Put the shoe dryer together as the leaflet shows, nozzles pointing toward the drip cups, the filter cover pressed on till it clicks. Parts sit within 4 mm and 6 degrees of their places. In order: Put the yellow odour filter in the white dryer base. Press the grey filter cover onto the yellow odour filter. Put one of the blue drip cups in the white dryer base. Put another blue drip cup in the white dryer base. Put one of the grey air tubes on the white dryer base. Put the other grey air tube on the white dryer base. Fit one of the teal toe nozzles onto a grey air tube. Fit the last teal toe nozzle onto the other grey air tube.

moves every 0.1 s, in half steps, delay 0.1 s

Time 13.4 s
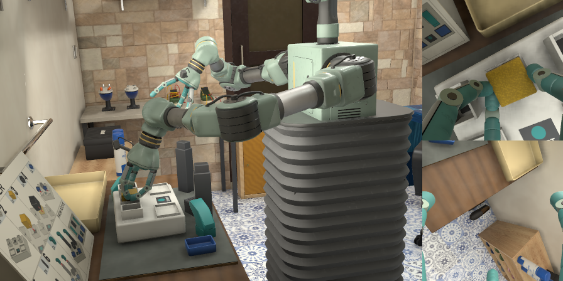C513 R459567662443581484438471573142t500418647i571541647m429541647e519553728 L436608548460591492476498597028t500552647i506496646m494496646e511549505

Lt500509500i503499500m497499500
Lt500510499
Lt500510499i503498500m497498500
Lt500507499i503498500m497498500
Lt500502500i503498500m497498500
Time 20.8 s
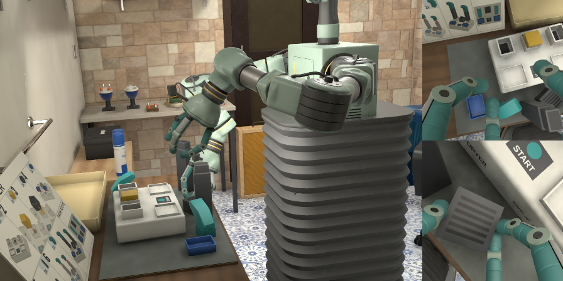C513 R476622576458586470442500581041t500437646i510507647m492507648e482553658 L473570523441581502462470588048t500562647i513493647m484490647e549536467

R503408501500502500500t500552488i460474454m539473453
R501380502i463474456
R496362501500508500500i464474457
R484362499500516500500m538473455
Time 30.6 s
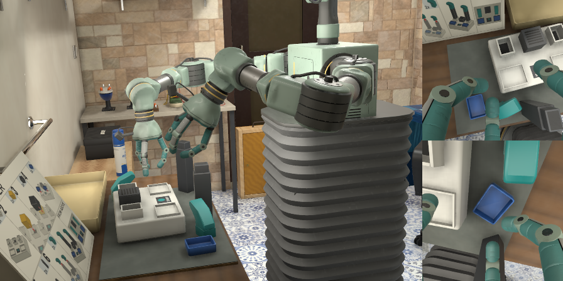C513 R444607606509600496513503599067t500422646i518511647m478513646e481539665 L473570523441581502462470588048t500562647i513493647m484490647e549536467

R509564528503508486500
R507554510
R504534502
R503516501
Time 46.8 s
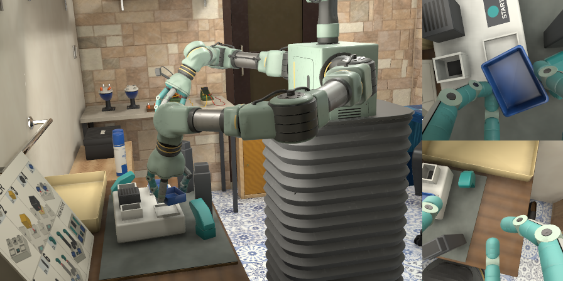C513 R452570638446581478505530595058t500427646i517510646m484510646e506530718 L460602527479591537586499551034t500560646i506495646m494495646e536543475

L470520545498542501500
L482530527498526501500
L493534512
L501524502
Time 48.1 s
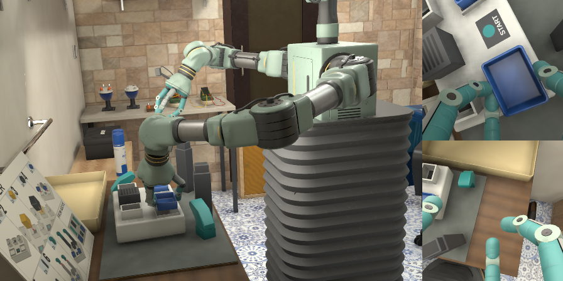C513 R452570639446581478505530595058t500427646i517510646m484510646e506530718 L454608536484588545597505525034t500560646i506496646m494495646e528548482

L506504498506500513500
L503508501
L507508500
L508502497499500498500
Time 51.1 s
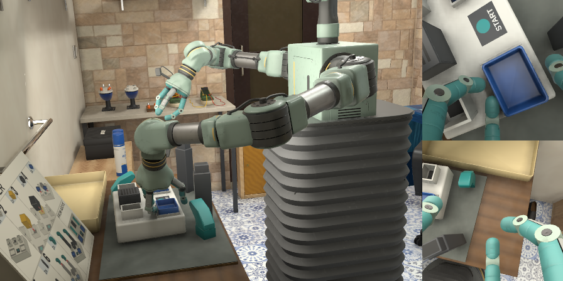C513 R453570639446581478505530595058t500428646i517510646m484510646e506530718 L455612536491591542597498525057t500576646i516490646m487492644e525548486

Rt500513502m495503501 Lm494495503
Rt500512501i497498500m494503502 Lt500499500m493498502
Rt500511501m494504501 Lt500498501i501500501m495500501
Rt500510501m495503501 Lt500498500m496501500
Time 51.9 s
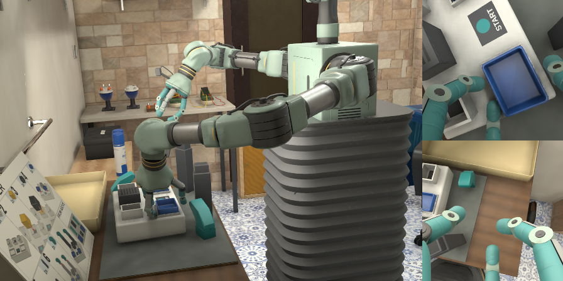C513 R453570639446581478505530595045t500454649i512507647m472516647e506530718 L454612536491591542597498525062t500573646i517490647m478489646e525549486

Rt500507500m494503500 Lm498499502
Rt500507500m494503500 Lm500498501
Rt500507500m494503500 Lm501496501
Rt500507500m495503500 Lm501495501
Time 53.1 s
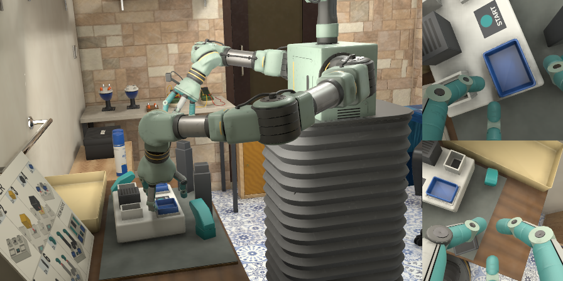C513 R462572617444581481485513598039t500484647i512507647m455526647e494525701 L457604530486590541594500534064t500573646i517490647m476489647e529545481

R558506383536460510500 L575428425502452513500m502499500
R555506385538460510500 L575430429500450514500
R551508387538458510500 L574432430497448514500
R551508387537458508500 L572434432496446515500t500499501m501500500
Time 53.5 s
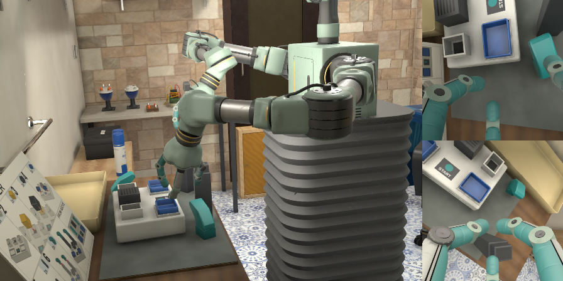C513 R472574595443581486460488591037t500486646i512507647m455526647e484515673 L470591516466587534579507561063t500573646i517490647m478488647e551540466

R553508389536458507500 L573434433493446515500
R554506388536460507500 L571432434490446514500
R556506387534460508500 L571432434489448512500
R555508385533462506500 L569434434488450511500
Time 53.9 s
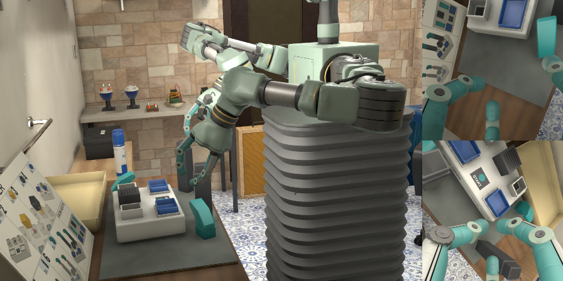C513 R482575573442581491439465571037t500486646i512507647m455526647e486508643 L483579502448584515552517583062t500573647i517490647m479488647e572536459

R553510386529466504500 L567436435488452508500
R545512396526472502500e546508384 L561440441489460505500
R538516414520476501500e541518404 L554448448491468504500
R523524441513484501500e525528434 L541458460492478503500
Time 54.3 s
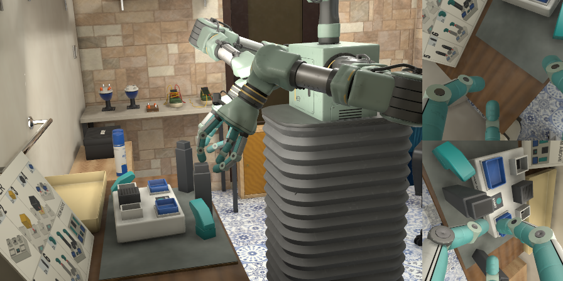C513 R491578553442581494428451549037t500486646i512507647m455526647e494505617 L495568489443582493526526593062t500572647i517490647m479488647e585533457

R510526464506490501500e513526459 L531468471494484502500
R501520487 L517480486
R501508497500498500500 L508490497
hold
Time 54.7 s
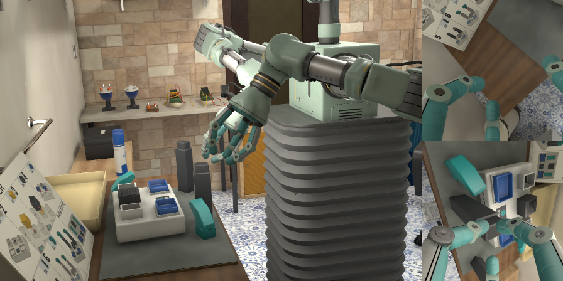C513 R493582546442581494425449543037t500486646i512507647m455526647e498509608 L500563484443581485517529594062t500572647i517490647m479488647e591533457

hold
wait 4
R501496504
hold
hold
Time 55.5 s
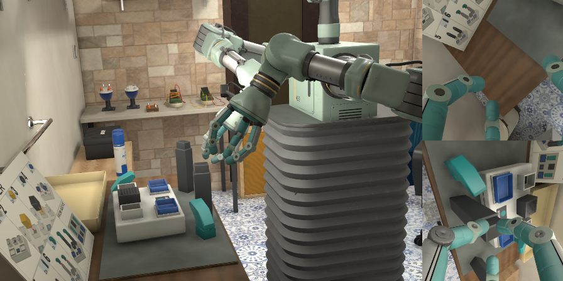C513 R492582546442581494425449542037t500486646i512507647m455526647e498509608 L500563483443581485517529594062t500572647i517490647m479488647e591533457

R502498503
hold
R499506503
R494520502
R488534501
R484542501498500501500
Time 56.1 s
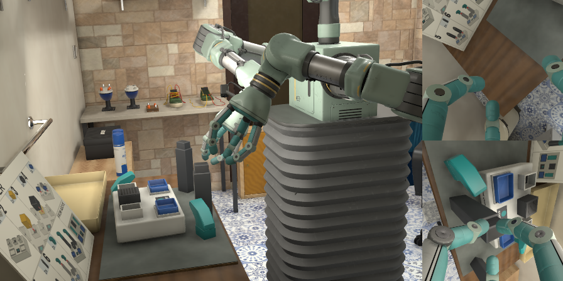C513 R492584546442581494425449542037t500486646i512507647m455526647e498510608 L500563484443581485517529594062t500572647i517490647m479488647e591533457

R484546501
R487546502
R488542501
R491534501
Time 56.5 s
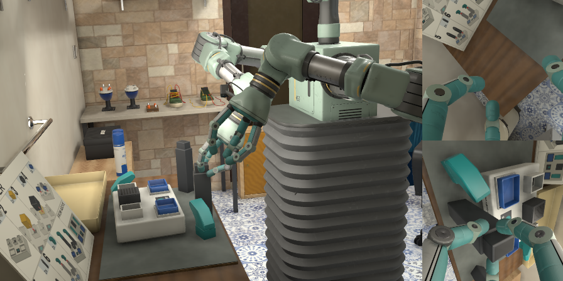C513 R489593546441581494425449543037t500486646i512507647m455526647e496516608 L500563484443581485517529594062t500572647i517490647m479488647e591533457

R494522502
R497510502
hold
hold
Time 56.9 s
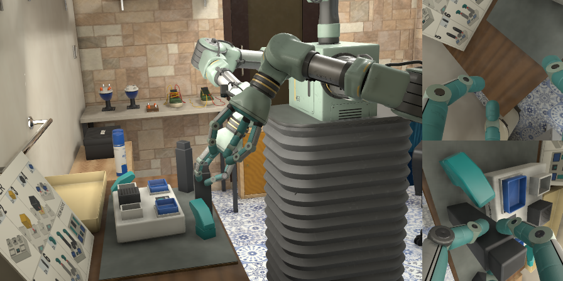C513 R487598545441581494425449543037t500486646i512507647m455526647e495520607 L500563484443581485517529594062t500572647i517490647m479488647e591533457

hold
Rt500504500i496498500m504498500
hold
Rt500505500i496498500m504498500
Rt500505500i495497500m504498500
Rt500505500m504498500
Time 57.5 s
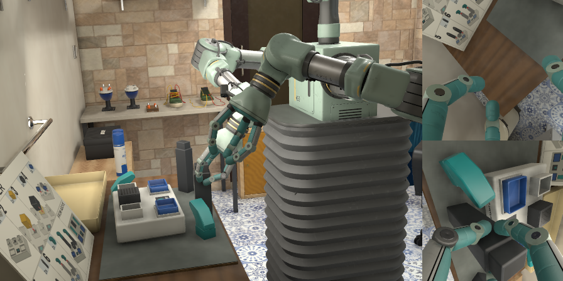C513 R487598545441581494425449543029t500490646i509505647m458524647e495520607 L500563484443581485517529594062t500572647i517490647m479488647e591533457

Rt500504500i496498500m504498500
Rt500504497i494496496m505497499
R502494503t500511493i484490489m516491497
R502472503t500518488i476486480m527485492
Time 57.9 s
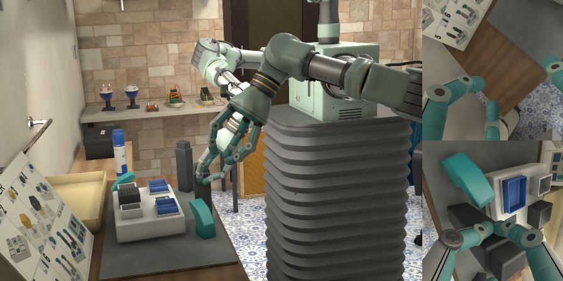C513 R487598545441581494425449543024t500493647i506504648m460523647e495520607 L500563484443581485517529594062t500572647i517490647m479488647e591533457

R499442503t500520487i475485478m529484490
R490406507500498500500e501444523
R476384514e497436538
R444386528500494500500e487438562
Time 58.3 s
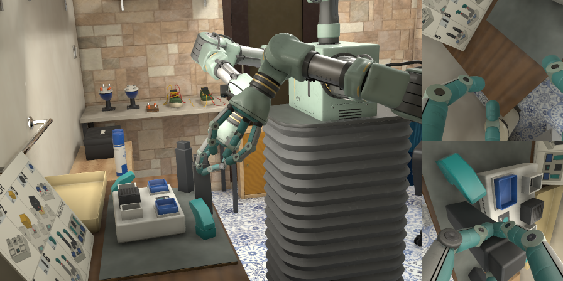C513 R487592545441581494425449543021t500495645i505503646m462522646e496514609 L500563483443581485517529594062t500572647i517490647m479488647e591533457

R413406543500494500500e478452578
R386434553500492500500e470476588
R375456559500492500500e467498590
R370472562501490502500
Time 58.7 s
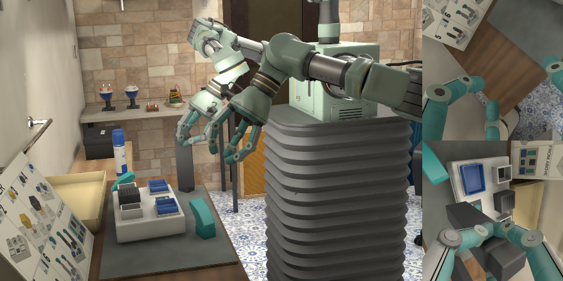C513 R472572552442581491423449540021t500495645i505503646m462522646e492504623 L500563484443581485517529594062t500572647i517490647m479488647e591532457

R370478562501490502500
R374482560499492503500
R379488556498494501500
R396506549500494500500
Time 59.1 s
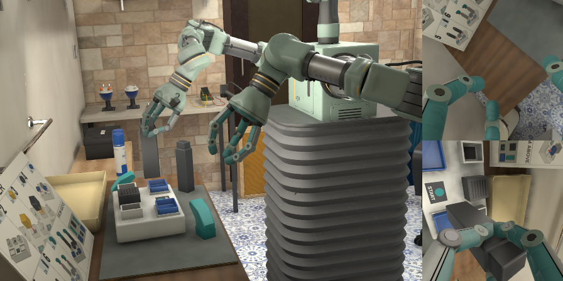C513 R447567562442581488421449535021t500495645i505503646m462522646e487506639 L500563484443581485517529594062t500572647i517490647m479488647e591533457

R417522542
R452536525
R479538512
R498524504
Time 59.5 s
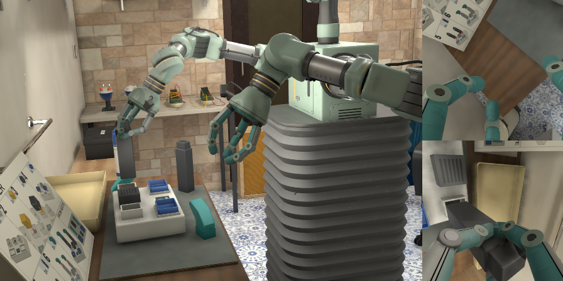C513 R432570570443581487420449533021t500495645i505503646m462522646e484512645 L500563484443581485517529594062t500572647i517490647m479488647e591533457

R504508502
hold
R502498503
hold
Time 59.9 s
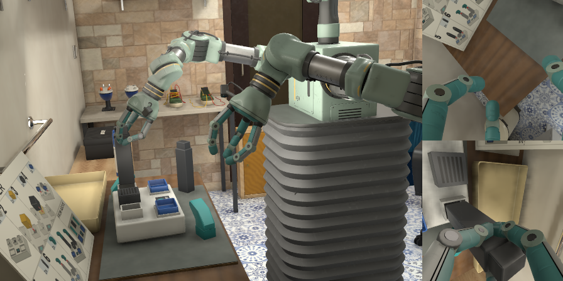C513 R430575570443581487420449532021t500495645i505503646m462522646e483514645 L500563483443581485517529594062t500572647i517490647m479488647e591533457

hold
hold
R504498502501498502500
R503502501
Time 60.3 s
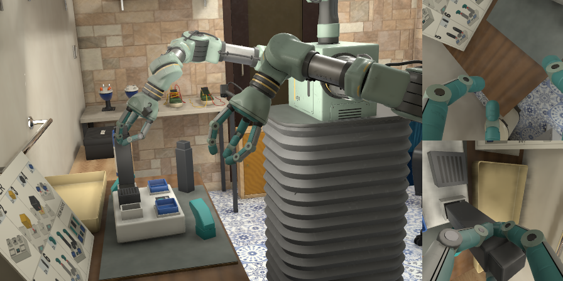C513 R430575570443581487420449533021t500495645i505503646m462522646e483515645 L500563484443581485517529594062t500572647i517490647m479488647e591533457

R503504501502498503500
R503508501
R504508502
R502510503
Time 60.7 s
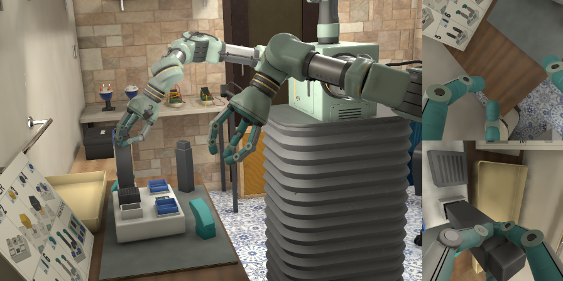C513 R430576570442580487421447531021t500495645i505503646m462522646e483515645 L500563484443581485517529594062t500572647i517490647m479488647e591533457

R502510503
R502510503
R502510503
R503510501
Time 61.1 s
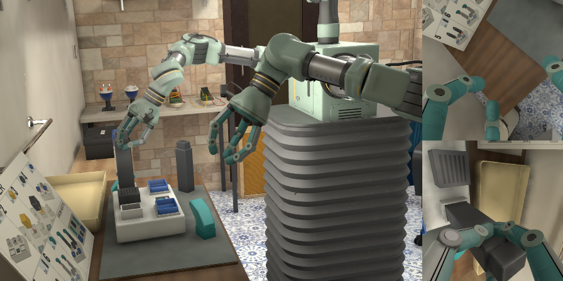C513 R430579570442580487421447531021t500495645i505503646m462522646e483516644 L500563484443581485517529594062t500572647i517490647m479488647e591533457

R503510501
R501508502
R502510503
R502510503
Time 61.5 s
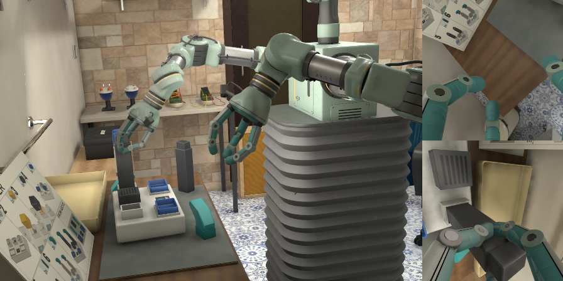C513 R430581570442580487421447531021t500495645i505503646m462522646e483518644 L500563484443581485517529594062t500572647i517490647m479488647e591533457

R502510503
R502510503
R502508503
R504504502
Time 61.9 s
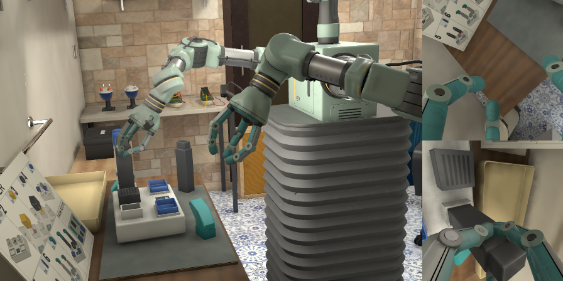C513 R430583570442580487421447531021t500495645i505503646m462522646e483519644 L500563484443581485517529594062t500572647i517490647m479488647e591533457

hold
hold
hold
Rt500491501i503501499m491505500
Rt500490501i506503500m487507500
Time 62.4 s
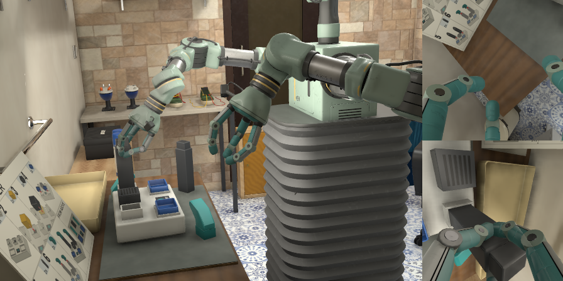C513 R430584570442580487421447531021t500495645i505504646m462522646e482520644 L500563484443581485517529594062t500572647i517490647m479488647e591533457

Ri506503500m487507500
Ri506504501
Rm501500500
Rm504498500
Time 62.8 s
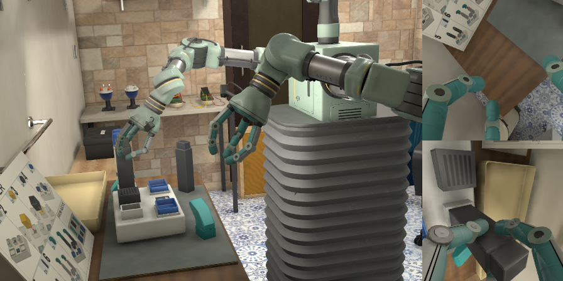C513 R430584570442580487421447531041t500485646i511506646m450529646e482520644 L500563484443581485517529594062t500572647i517490647m479488647e591533457

Rm505497500
hold
hold
hold
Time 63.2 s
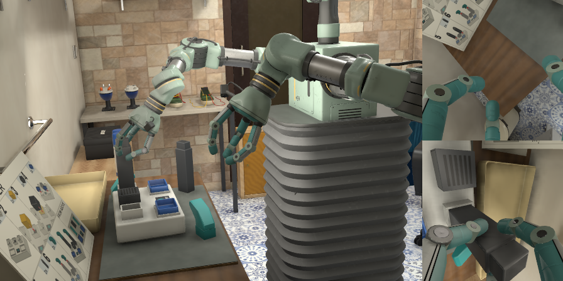C513 R430584570442580487421447531039t500485646i513508646m454526646e482520644 L500563484443581485517529594062t500572647i517490647m479488647e591533457

Lt500487502i497502500m496498500
Lm495497500
Lt500487502i497502500m495497501
Lt500487501i497502500m494497501
Lt500487501m494497501
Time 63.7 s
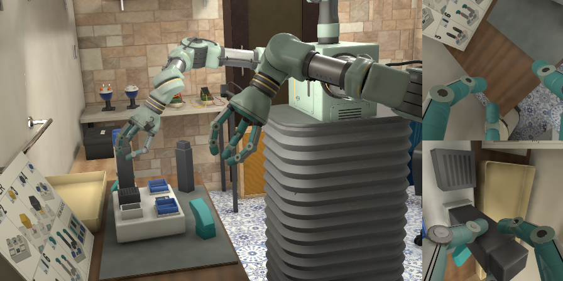C513 R430584570442580487421447531039t500485646i513508646m455526646e482520644 L500563484443581485517529594054t500560649i514492647m475485647e591533457

R501498502 Lt500488500m495497500
Lt500490500m495497500
Lt500490500m495497500
Lt500492500m495497500
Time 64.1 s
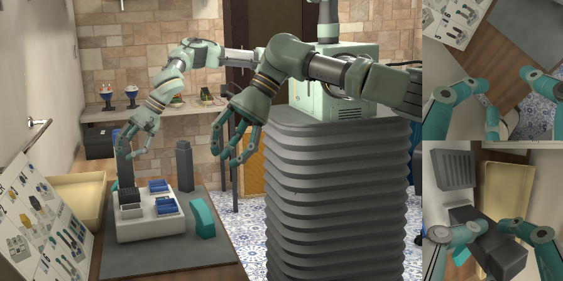C513 R430584570442580487421447531039t500485646i513508646m455526646e482520644 L500563484443581485517529594047t500544650i512493647m468482648e591533457

Lt500492500m495497500
Lt500492500m495497500
Lt500492500m495497500
Lt500492499m495497499
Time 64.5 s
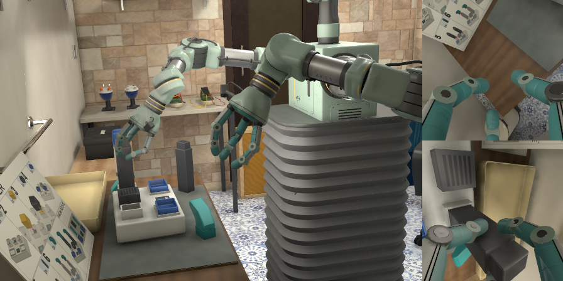C513 R430584570442580487421447531039t500485646i513508646m455526646e482520644 L500563484443581485517529594044t500533650i512493647m462479648e591533457

Lt500491498m496497499
Lt500491498m495497499
L502496503t500492499
Lt500493499
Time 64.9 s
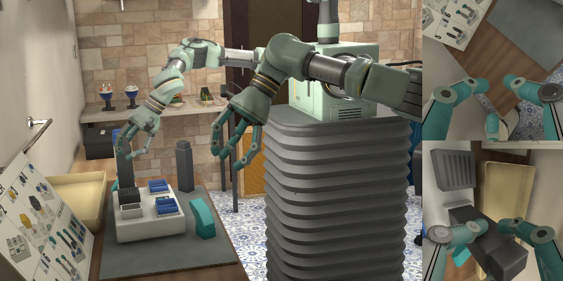C513 R430584570442580487421447531039t500485646i513508646m455526646e482520644 L500563484443581485517529594041t500522648i512493647m457475647e591533457

Lt500494499
hold
hold
hold
